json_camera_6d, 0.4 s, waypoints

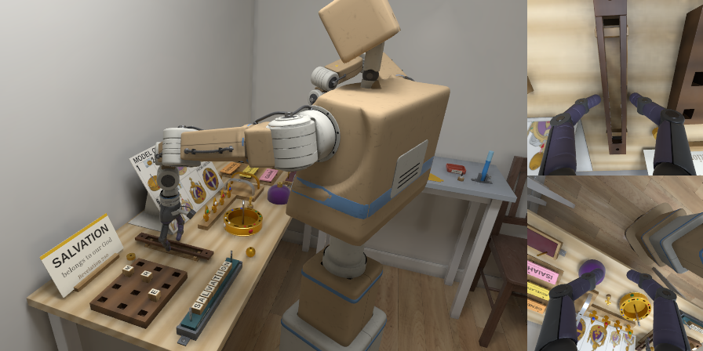R 192 -64 1365, -4 91 42, 16 42 -89, 34, tips 0 -26 146, 0 25 147. L -294 216 1149, -4 91 42, -33 38 -86, 42, tips 0 30 146, 0 -29 146. Base. Camera 725, 4 -91 -42
{"right": {"position": [0.192, -0.064, 1.365], "rotation": [0.986, -0.029, 0.162, 0.159, 0.424, -0.892], "gripper": 0.034, "thumb": [0.000, -0.026, 0.146], "index": [0.000, 0.025, 0.147]}, "left": {"position": [-0.294, 0.216, 1.149], "rotation": [0.942, 0.175, -0.287, -0.333, 0.381, -0.863], "gripper": 0.042, "thumb": [0.000, 0.030, 0.146], "index": [0.000, -0.029, 0.146]}, "base": [0.000, 0.000, 0.000]}

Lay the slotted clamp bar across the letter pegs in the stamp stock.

{"right": {"position": [0.193, -0.064, 1.364], "rotation": [0.986, -0.029, 0.162, 0.159, 0.424, -0.892], "gripper": 0.034, "thumb": [0.000, -0.026, 0.146], "index": [0.000, 0.025, 0.147]}, "left": {"position": [-0.295, 0.224, 1.153], "rotation": [0.942, 0.178, -0.285, -0.333, 0.382, -0.862], "gripper": 0.016, "thumb": [0.000, 0.013, 0.142], "index": [0.000, -0.005, 0.139]}, "base": [0.000, 0.000, 0.000]}
